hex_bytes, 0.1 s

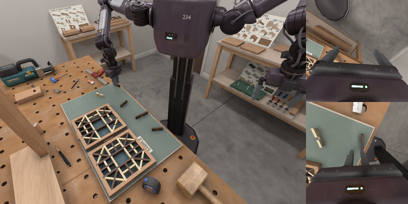R -269 641 892, 0 100 -1, 48 1 88, 20. L 442 411 443, 0 100 0, 92 0 -38, 110. Base. Camera 702, -1 68 73, 100 2 0

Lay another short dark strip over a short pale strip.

80B8498237F57FD821D1B800800800800800800000800800800
